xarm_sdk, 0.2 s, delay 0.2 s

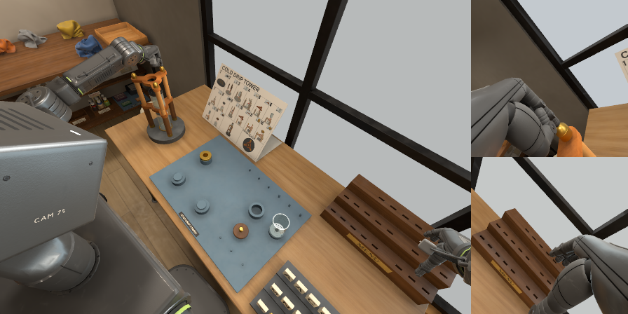R 519 -441 335, 0 0 -100, 100 0 0, 81, tips 13 -10 103, 18 89 104, 3 90 105, -11 90 102, -24 88 86. L 600 593 336, 38 12 -92, -79 -47 -39, 0, tips 18 -37 68, 15 -40 105, 5 -37 63, -9 -34 56, -19 -33 50. Base. Camera 141 -205 820, 48 39 -78, 66 -75 3
right.set_servo_cartesian([518.9, -441.4, 335.2, -179.9, 0.1, 90.0])
right.set_gripper_position(850)
right.move_thumb(12.6, -10.4, 103.3)
right.move_index(17.7, 89.0, 104.3)
right.move_middle(3.3, 89.6, 105.3)
right.move_ring(-10.5, 89.9, 102.2)
right.move_little(-23.7, 87.8, 85.8)
left.set_servo_cartesian([600.1, 593.0, 336.3, -156.7, -4.7, -61.4])
left.set_gripper_position(0)
left.move_thumb(17.9, -37.3, 67.8)
left.move_index(14.8, -40.1, 104.6)
left.move_middle(5.1, -36.8, 62.8)
left.move_ring(-8.6, -33.5, 55.8)
left.move_little(-19.0, -32.8, 49.9)
base.move(0.0, 0.0, 0.0)

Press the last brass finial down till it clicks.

right.set_servo_cartesian([518.4, -442.3, 335.0, -179.8, 0.0, 90.0])
left.set_servo_cartesian([599.3, 591.5, 324.8, -156.8, -4.7, -61.4])
left.move_thumb(18.7, -38.1, 68.6)
left.move_index(14.8, -39.3, 104.8)
left.move_middle(5.0, -36.4, 62.9)
left.move_ring(-8.4, -33.4, 56.2)
left.move_little(-19.0, -32.9, 49.9)
base.move(-0.1, -0.2, 0.0)
